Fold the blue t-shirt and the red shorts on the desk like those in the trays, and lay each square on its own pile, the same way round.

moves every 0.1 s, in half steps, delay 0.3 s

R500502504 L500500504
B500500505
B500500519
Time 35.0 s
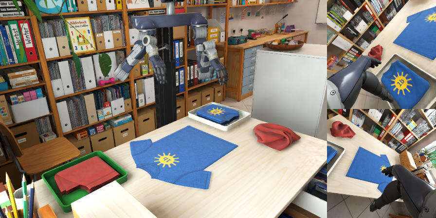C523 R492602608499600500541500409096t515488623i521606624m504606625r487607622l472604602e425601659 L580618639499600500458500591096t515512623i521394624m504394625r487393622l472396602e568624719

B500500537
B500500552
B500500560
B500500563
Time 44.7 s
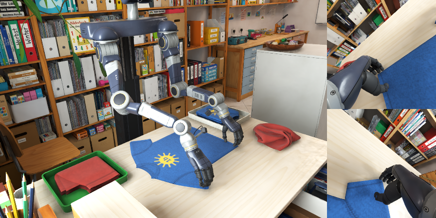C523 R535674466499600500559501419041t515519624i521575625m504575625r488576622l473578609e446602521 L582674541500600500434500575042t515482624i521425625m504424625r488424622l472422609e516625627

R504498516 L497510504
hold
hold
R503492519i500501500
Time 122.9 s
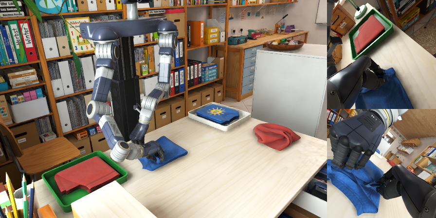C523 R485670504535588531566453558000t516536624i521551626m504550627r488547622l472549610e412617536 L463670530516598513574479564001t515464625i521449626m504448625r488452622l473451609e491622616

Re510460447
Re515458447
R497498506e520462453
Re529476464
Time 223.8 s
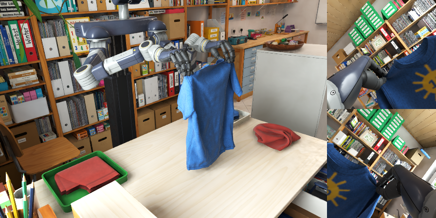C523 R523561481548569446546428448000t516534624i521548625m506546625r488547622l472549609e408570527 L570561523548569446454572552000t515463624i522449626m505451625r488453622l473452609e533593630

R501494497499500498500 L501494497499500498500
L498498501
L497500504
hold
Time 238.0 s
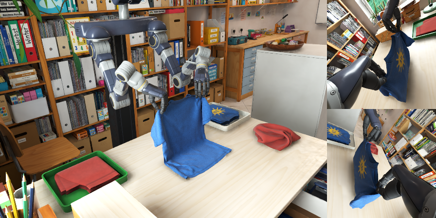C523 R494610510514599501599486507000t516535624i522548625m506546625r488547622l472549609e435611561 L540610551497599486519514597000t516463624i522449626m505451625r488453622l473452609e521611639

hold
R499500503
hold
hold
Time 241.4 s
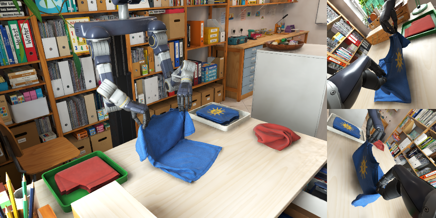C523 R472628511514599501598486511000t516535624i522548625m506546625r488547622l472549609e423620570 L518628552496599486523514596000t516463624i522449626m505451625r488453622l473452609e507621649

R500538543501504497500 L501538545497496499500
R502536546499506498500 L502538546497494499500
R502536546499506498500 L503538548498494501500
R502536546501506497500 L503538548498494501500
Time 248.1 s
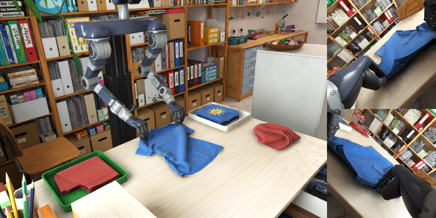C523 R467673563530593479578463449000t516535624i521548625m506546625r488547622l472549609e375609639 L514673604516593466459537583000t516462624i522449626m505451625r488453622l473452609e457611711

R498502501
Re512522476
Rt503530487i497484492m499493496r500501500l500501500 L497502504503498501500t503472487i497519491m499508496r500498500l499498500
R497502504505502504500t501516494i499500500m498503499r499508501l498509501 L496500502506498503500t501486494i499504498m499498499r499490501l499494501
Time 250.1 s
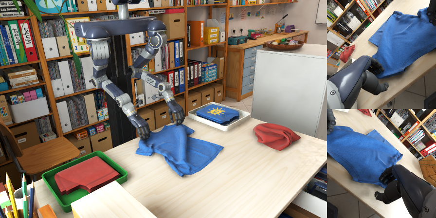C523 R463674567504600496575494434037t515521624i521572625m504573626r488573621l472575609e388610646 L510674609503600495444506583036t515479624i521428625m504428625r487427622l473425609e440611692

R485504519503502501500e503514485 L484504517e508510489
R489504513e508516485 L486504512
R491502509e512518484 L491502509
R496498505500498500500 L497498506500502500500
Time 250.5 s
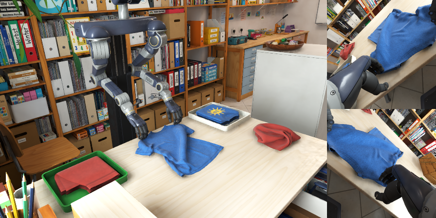C523 R460675571503600497574496433037t515521624i521572625m504573626r488573621l472575609e387607649 L507675613502600497442504582036t515479624i521428625m504428625r487427622l473425609e439608695

R497490499500496500500 L499490503500506500500
R497480495500492500500 L503480501500510500500
R495472491499488498500 L507470501498512501500
R494464489499484498500 L509464500498514501500
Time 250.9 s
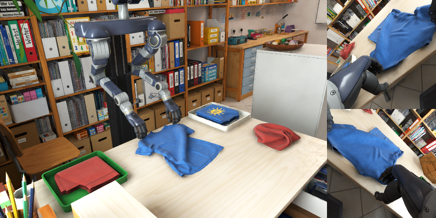C523 R459674572503600498574497433037t515521624i521572625m504573626r488573621l472575609e385605649 L506674614502600497443504582036t515479624i521428625m504428625r487427622l473425609e438606697

R495458487499482498500 L511460499499516498500
R498454483499480498500 L513456495499520498500
R500462484499482498500 L513460495497518499500
R501480493 L506478499498510501500
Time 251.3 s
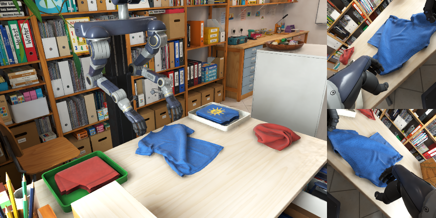C523 R458668570503600497580496440037t515521624i521572625m504573626r488573621l472575609e381607646 L508668614502600496450504587036t515479624i521428625m504428625r487427622l473425609e442608700

hold
hold
hold
hold
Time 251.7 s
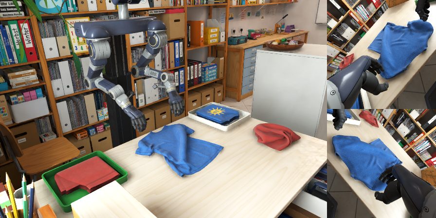C523 R459660566504600497586495449037t515521624i521572625m504573626r488573621l472575609e379610641 L510660612502600495461505592036t515479624i521428625m504428625r487427622l473425609e447611701

R496504502 L496504502
L496506500
R496504505
hold
R497504504
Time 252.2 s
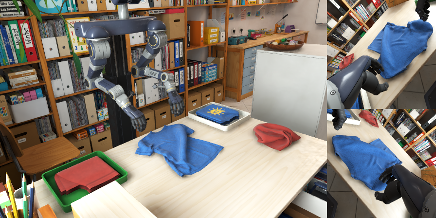C523 R459660566504600497586495449037t515521624i521572625m504573626r488573621l472575609e379610641 L510660612502600495461505592036t515479624i521428625m504428625r487427622l473425609e447611701

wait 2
R497502499500496500500 L499502503500502500500
R497498495500492500500 L503498501500508500500
R496494488500488500500 L507494496500514500500
R498492483500484500500 L512490493499518498500
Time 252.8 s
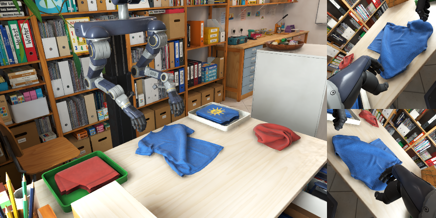C523 R459660566504600497586495449037t515521624i521572625m504573626r488573621l472575609e379610641 L510660612502600495461505592036t515479624i521428625m504428625r487427622l473425609e447611700

R499490478500480500500 L518490491498522501500
R497490474500478500500 L519492490498526501500
R497492472500476500500 L521492489500528500500
R498494471502474499500 L520494487500528500500
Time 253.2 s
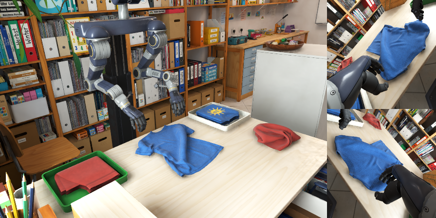C523 R458659563504600498590495457037t515521624i521572625m504573626r488573621l472575609e380613637 L512659611502600495469505595036t515479624i521428625m504428625r487427622l473425609e451615699

R499496473502474499500 L520496487500528500500
R497498474499474498500 L520498487500528500500
R497500474500474500500 L518498488500528500500
R497500474500474500500 L517498486500528500500
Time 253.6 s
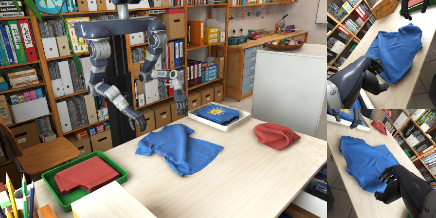C523 R459656557505600499596495474037t515521624i521572625m504573626r488573621l472575609e386620628 L517656608500600495489505599036t515479624i521428625m504428625r487427622l473425609e460621692

R497500474500474500500 L518500483500528500500
R498502476500474500500 L518502483500526500500
R498504476500474500500 L518504483500526500500
R498506476500474500500 L516506483500528500500
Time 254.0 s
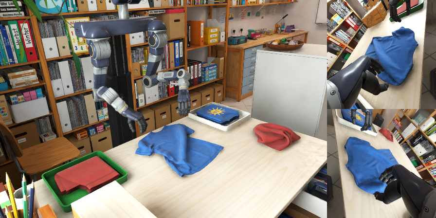C523 R459655551505600500600495493037t515521624i521572625m504573626r488573621l472575609e394625619 L522655604499600495511505599036t515479624i521428625m504428625r487427622l473425609e469626684

R499508478500472500500 L516508483498528501500
R499512478500472500500 L516512483498526501500
R498516476500474500500 L517516482500526500500
R499520478500474500500 L517520482499528498500
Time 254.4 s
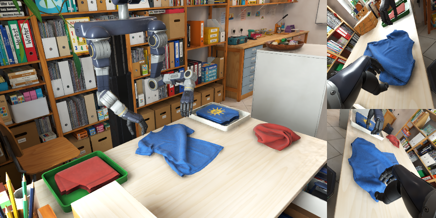C523 R459656545505600501599495513037t515521624i521572625m504573626r488573621l472575609e403628609 L526656600498600495531505595036t515479624i521428625m504428625r487427622l473425609e479628675

R500522479500472500500 L517522482499526498500
R500524479500472500500 L515524481500526500500
R499524480498474501500 L514524483500524500500
R499522485498478501500 L513522486500520500500
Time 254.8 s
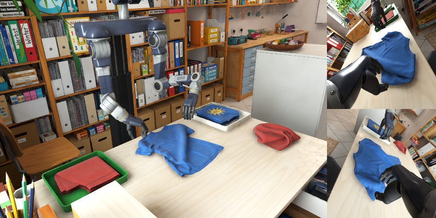C523 R459659539505600502594494534037t515521624i521572625m504573626r488573621l472575609e410628599 L530659595497600495550505586036t515479624i521428625m504428625r487427622l473425609e488628668

R499518489500484500500 L509518491500516500500
R499514494499488498500 L505512493500512500500
R499508498 L501508497
R498504501500498500500
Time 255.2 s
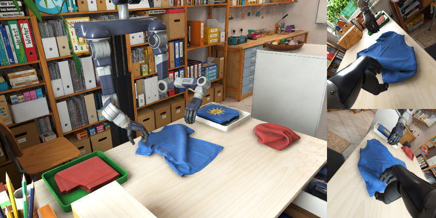C523 R460664535504600503586495552037t515521624i521572625m504573626r488573621l472575609e415627591 L534664591496600496565505576036t515479624i521428625m504428625r487427622l473425609e496627662

hold
hold
R500504504 L498504501
R500510504 L498510501
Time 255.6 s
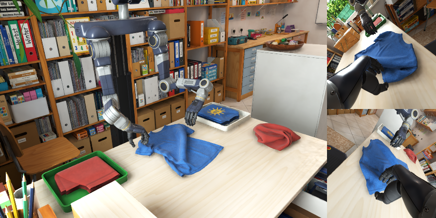C523 R460666533505600503582495557037t515521624i521572625m504573626r488573621l472575609e416627589 L535666590496600496569505572036t515479624i521428625m504428625r487427622l473425609e498626660

R500514504 L497514499
R500518504 L495518498
R502520504 L495520498
R500520504 L497520499
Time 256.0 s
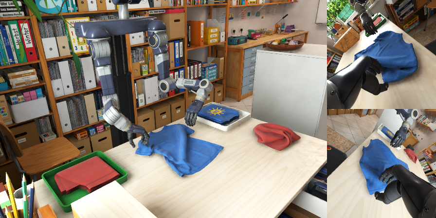C523 R460666534504600503582495557037t515521624i521572625m504573626r488573621l472575609e416627589 L535666589496600496569505573036t515479624i521428625m504428625r487427622l473425609e498626660

R499518503 L497518499
R499518503 L497518499
R499520503 L496520502
R500520504498500501500 L498520501499500498500
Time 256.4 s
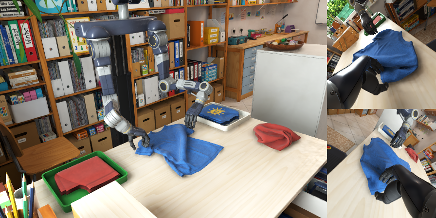C523 R460670534504600503582495556037t515521624i521572625m504573626r488573621l472575609e416627589 L534670589496600497569505573036t515479624i521428625m504428625r487427622l473425609e498626660

R500520504 L498518501501500497500
R499518503 L496518502
R499514503498500501500 L496516502
R499510503 L496512502
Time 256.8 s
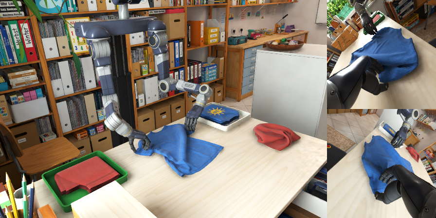C523 R461674534504600503582495557037t515521624i521572625m504573626r488573621l472575609e415627590 L534674588496600496569505573036t515479624i521428625m504428625r487427622l473425609e498626660

R497508504
Rt500501500
L499506503t500499500
Rt501501500
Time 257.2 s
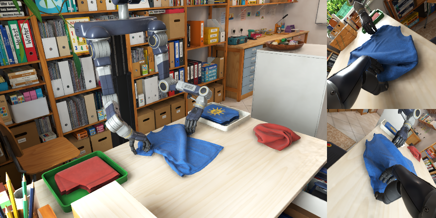C523 R461677534503600502582496557036t515521624i521572625m504572625r488573621l472575609e415627590 L534677588497600497569504573036t515479624i521428625m504428625r487427622l473425609e498626660

Rt501504500i500497500m500496500r500496500l500497500 L497506504500500500500t500496500i500503500m500504500r500505500l500504500
Rt500505500i500496500m500495500r500495500l500496500 Lm500505500l500505500
Ri500496500m500495500l500495500 Lt500496500i500503500m500505500r500505500l500505500
Rt500505500i500496500m500495500r500495500l500495500 Lt500495500i500503500m500505500r500505500l500505500
Rt500505500i500496500m500495500r500495500l500495500 Li500503500m500505500r500505500l500505500
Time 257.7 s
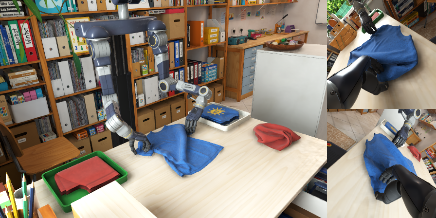C523 R461677534503600501582497557034t515521624i521571625m504571625r488570621l472573609e415627590 L534677588498600497569503573034t515478624i521430625m504430625r487430622l472428609e498626660

Rt500505500i500496500m500495500r500495500l500494500 Lt500494500i500503501m500505500r500505500l500505500
Rt500506500i500496500m500495500r500495500l500494500 Lt500494500i500503501m500505500r500506500l500505500
Rt501506500i500496500m500495500r500495500l500494500 Lt500494500i500504500m500505500r500506500l500505500
Rt501507499i500496500m500495500r500495500l501494500 L496508502t500493500i500507500m500505500r500506500l500505500
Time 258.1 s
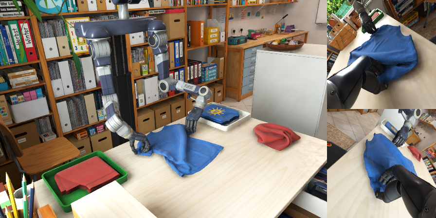C523 R461677534503600501582497557026t515524625i521566625m504564625r488564621l472567610e415627590 L534677588498600497569503573027t515477625i521433625m504436625r488436622l472434609e498626660

Rt500507499i500496500m500495500r500495500l501494500 Lt500493500i500506500m500505500r500506500l500505500
Rt500507499i500495500m500495500r500495500l500494500 Lt499492499i500506500m500505500r500506500l500505500
Rt500505500i500495500m500495500r500495500l500494500 Lt499491499i500507499m500505500r500506500l500505500
Rt500504500i500495500m500495500r500495500l500494500 Lt500492499i500507500m500505500r500506500l500505500
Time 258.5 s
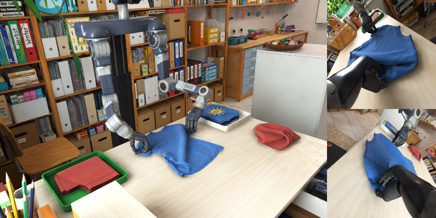C523 R461677534503600501582497557017t515528625i521561625m504559625r488559622l472560610e415627590 L534677588498600497569503573019t516473625i521438626m504441625r487443622l472440609e498626660

Rt500504500i500495500m500495500r500495500l500495499 Lt500493500i500506500m500505500l501505500
Rt500505500i500495500m500495500r500495500 Lt500494500i500507499m500505500r500503499l501505500
Rt500506500i500495500m500495500r500496500 Lt500493500i500507498m500505500
Rt500507500i500494499 Lt501491498i499506498m500503499
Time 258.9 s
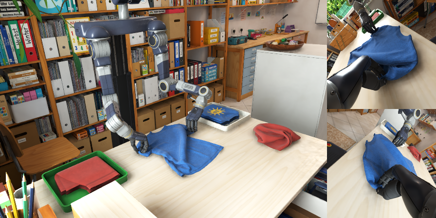C523 R461677534503600502582496557004t515535624i521555625m504552625r488552622l472551610e415627590 L534677588498600497569504572003t515465625i521446626m504448625r487451622l472447609e498626660

Rt500505499i500497499m500499500 Lt502477492i498513495m501507497
Rt502518494i499490496m500494497 Lt504466484i497519491m501510494
Rt503530487i498484493m501491495 Lt505463482i498521490m501511494
Rt504537482i498480491m501489495 Li497521490
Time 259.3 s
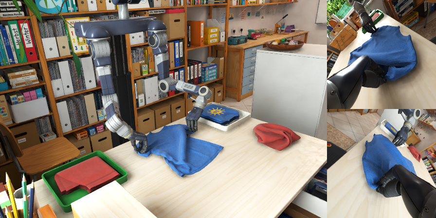C523 R461677534504600502582496557000t515536626i521552626m504550626r488547622l472549609e415627590 L534677588498600497569504572000t515464626i521448626m504450626r487453621l473451609e498626660

Rt504537482
Rt504537482m502490495
Rt505537482 Lt504464482
hold
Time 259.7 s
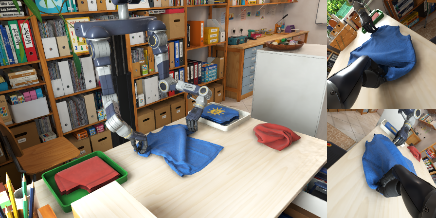C523 R461677534503600502582496557000t515537625i521550626m502547625r488547622l472549609e415627590 L534677588498600497569504572000t515462625i522448626m502452625r487453621l473451609e498626660

hold
hold
hold
hold
R499508503
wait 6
R498504501 L500504504
R497498499502502499500 L500498504500498500500
R495488498502504499500 L501488506500494500500
R491480496 L500480509499492503500
R489476497501504497500 L501476511498490501500
R490474494501504497500 L503476510498490501500
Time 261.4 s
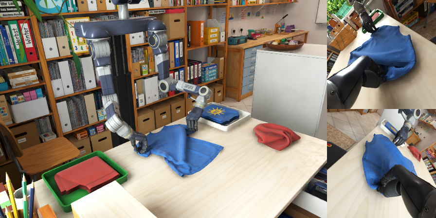C523 R461677534503600502582496557000t514538625i520551626m502547625r488547622l472549609e415627590 L534677588498600497568504573000t515461625i522448626m502453625r487453621l473451609e498626660

R489478492501504497500 L502478508498490501500
R492480489501504497500 L502480508496488502500
R490484490504504498500 L502484508497488504500
R489486488504504498500 L502486508499488503500
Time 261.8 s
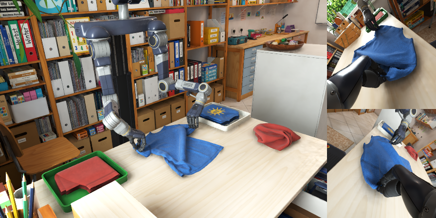C523 R459672532504600503584495554000t514538625i520551626m502547625r488547622l472549609e415627589 L535672589497600496563505577000t515460625i522448626m502453625r487453621l473451609e496627662

R486486487501504497500 L500488509498486501500
R486488487501504497500 L500488509496486502500
R487488484501506497500 L501488511496486502500
R488490482503506496500 L501490511496484502500
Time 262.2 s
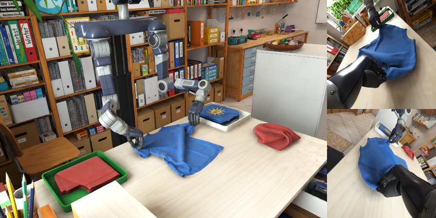C523 R457668529506600504585493552000t514538625i520551626m502547625r488547622l472549609e416627586 L536668590496600494556507583000t515460625i522448626m502453625r487453621l473451609e494627663

R487492480503504496500 L498492510496484502500
R485492481501504497500 L497494511496484502500
R484494479501506497500 L499494512496484500500
R485496481503506496500 L499496512496486500500
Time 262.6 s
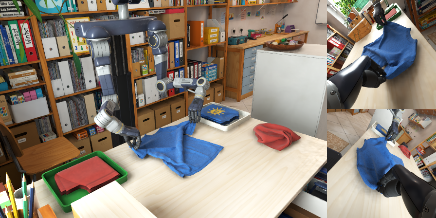C523 R455665525509599505587490548000t514538625i520551626m502547625r488547622l472549609e417626583 L537665592495600491546510588000t515460625i522448626m502453625r487453621l473451609e491628665

R490496485501504497500 L498498508496488502500
R493498490501502497500 L497500506498492501500
hold
L497502504500498500500
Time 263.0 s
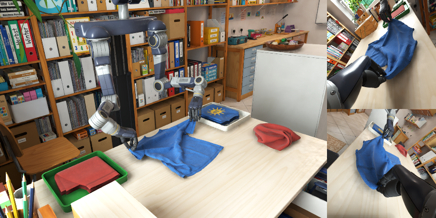C523 R452663520511599506588487545000t514538625i520551626m502547625r488547622l472549609e418625579 L537663594496599488536513593000t515460625i522448626m502453625r487453621l473451609e487628669

hold
hold
L499502503
hold
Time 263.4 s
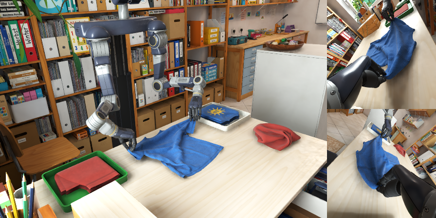C523 R451663519512599507589486544000t514538625i520551626m502547625r488547622l472549609e418624578 L537663594496599487532514594000t515460625i522448626m502453625r487453621l473451609e486628670

R501500502
R501498502
hold
hold
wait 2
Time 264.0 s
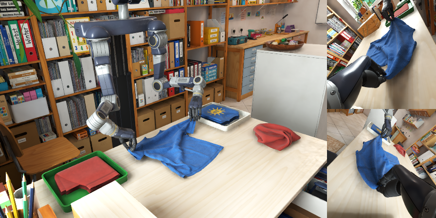C523 R451663519512599507589486544000t514538625i520551626m502547625r488547622l472549609e418624578 L537663594496599487532514594000t515460625i522448626m502453625r487453621l473451609e486628670

hold
R494500506500502500500 L495502507
R490500510 L491502514
R483502516499504498500 L486502521498502501500
R481502519499504498500 L485502526
R479504520500504500500 L484506529500504500500
R479504520500504500500 L481506528
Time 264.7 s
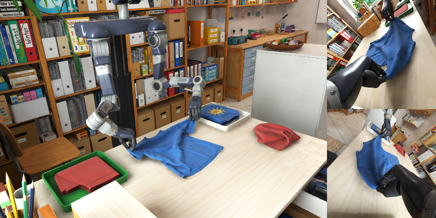C523 R451663519512599507589486544000t514538625i520551626m502547625r488547622l472549609e418624578 L536663595496599487532514594000t515460625i522448626m502453625r487453621l473451609e485628670

R479506520500504500500 L482506526500502500500
R481506519500504500500 L482508526500502500500
R482508521 L482508526500504500500
R482510521500502500500 L484510525
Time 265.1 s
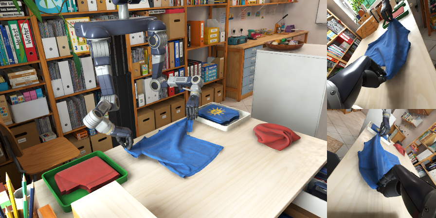C523 R446663523513599506590486541000t514538625i520551626m502547625r488547622l472549609e416626583 L532663600495599487534514593000t515460625i522448626m502453625r487453621l473451609e481628673

R481512519500504500500 L483514523502502499500
R481516519499504503500 L482518521502504499500
R483520518 L482520521502504499500
R484522520499502503500 L485522522502504499500
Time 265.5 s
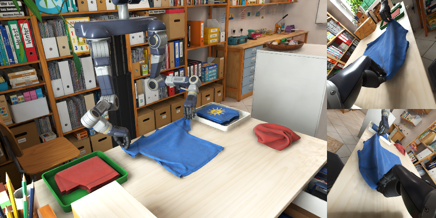C523 R443665527513599505591486539000t514538625i520551626m502547625r488547622l472549609e414627587 L529665605495599487536514592000t515460625i522448626m502453625r487453621l473451609e477628676

R484522517 L484524520
R484522517498502501500 L485524519502502499500
R487518514 L488520516503502501500
R492514511499500503500 L492514511502502499500
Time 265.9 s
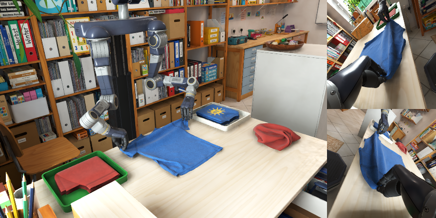C523 R439669530511599505592488537000t514538625i520551626m502547625r488547622l472549609e412628592 L526669609496599489538512592000t515460625i522448626m502453625r487453621l473451609e473627679

R497508506
L497504504
hold
hold
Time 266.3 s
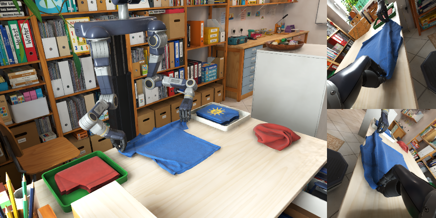C523 R436672533510599504592489536000t514538625i520551626m502547625r488547622l472549609e411628595 L523673612496599490540511591000t515460625i522448626m502453625r487453621l473451609e471627680

hold
hold
L499500503
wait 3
R498506501499502503500t505532485i499483492m502494496r500502500l500502501 L497508504504500498500t504470486i497519492m502506497r500498501l499498500
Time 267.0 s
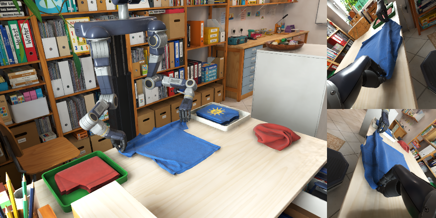C523 R436673533509599504592490537000t514538625i520551626m502547625r488547622l472549609e411628595 L523673612496599490540511591000t515460625i522448626m502453625r487453621l473451609e471627680

R496512502497502506500t502514494i500500499m501506500r499509501l498510502 L500512504507500496500t502489494i498504497m501495499r499489502l498489501
R496512502497500506500t501491499i501513500m501520501r499518501l499519501 L500512504508500498500t500511499i499486499m501480500r500479501l498482501
R496508502497500504500t501481500i500514499m501519501r500522501l500521500 L500508504t500520500i499481499r500478500l500479500
R494504501499500503500t501478501i500518499m502513499r501513499l501512499 L499506507502500499500t500523501i500481499m502486500l501487499
R491502500499500503500t500488500i500512499m501509499r501508499l501507499 L500502509502500499500t500512501i500490500m501490501r500493499l501492499
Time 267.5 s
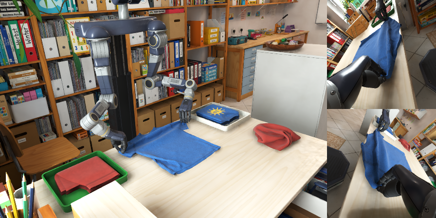C523 R436674533506600503593493536000t514540624i521555626m502552625r487553622l471555610e411628596 L524674613497600494540507591000t515459624i521446626m503449625r487446623l471444610e471627680

R491500500t500497500i500505500r500504499l501504499 L503502510502500499500t500503500i500498500m500494500l501496499
R490500498t500501500m500503500 L504502512t500499500m500497500
R490500498 L504502512
R490500498498500501500 L504500512
